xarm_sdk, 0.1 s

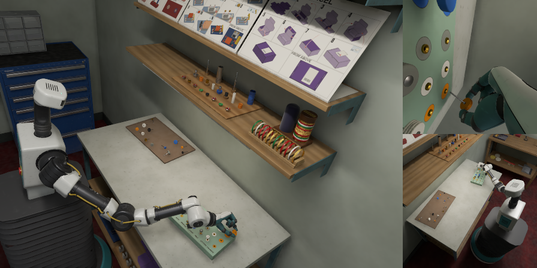R 691 -626 75, 47 -70 -54, 84 54 4, 10, tips 15 29 124, 16 63 125, 7 44 67, -10 41 60, -22 40 54. Base. Camera -8 -1200 1189, 49 66 -57, 85 -52 13
arm.set_servo_cartesian([691.1, -625.9, 75.4, 176.0, 57.1, 119.4])
arm.set_gripper_position(88)
arm.move_thumb(15.4, 28.6, 124.1)
arm.move_index(15.7, 63.3, 124.8)
arm.move_middle(6.5, 43.9, 67.0)
arm.move_ring(-9.8, 41.4, 59.5)
arm.move_little(-21.7, 40.2, 53.9)
base.move(0.0, 0.0, 0.0)

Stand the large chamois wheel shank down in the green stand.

arm.set_servo_cartesian([691.0, -626.0, 68.9, 177.0, 57.2, 120.2])
arm.set_gripper_position(0)
arm.move_thumb(15.5, 31.8, 123.5)
arm.move_index(16.2, 59.7, 123.9)
arm.move_middle(6.5, 43.9, 66.9)
arm.move_ring(-10.0, 40.7, 60.1)
arm.move_little(-21.4, 40.2, 53.8)
base.move(-0.1, 0.2, 0.0)
